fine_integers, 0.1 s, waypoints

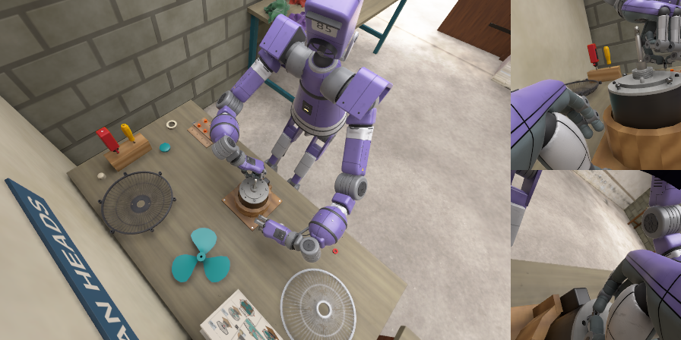R 408 50 141, 7 23 -97, -72 69 11, 0, tips 17 35 106, 19 55 108, 6 44 70, -10 40 63. L 497 204 87, -18 -54 -82, -49 78 -40, 46, tips 15 -16 124, 24 -77 126, 6 -77 126, -10 -40 66. Base. Camera 804 340 1040, -41 -31 -86, -70 71 8
40818,4994,14077,-11533,27466,2784,0,1746,3466,10587,1863,5498,10825,631,4362,7027,-994,4026,6290,49666,20385,8738,6246,-26573,7213,4562,1502,-1615,12443,2399,-7671,12575,595,-7684,12566,-1020,-4042,6601,0,0,0

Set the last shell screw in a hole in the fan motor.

40875,4929,14186,-11458,27444,2809,0,1752,3517,10516,1868,5335,10763,625,4369,7027,-996,4027,6337,49579,20405,8747,6312,-26641,7127,4611,1459,-1617,12445,2394,-7712,12571,585,-7815,12564,-1024,-4080,6437,21,64,9
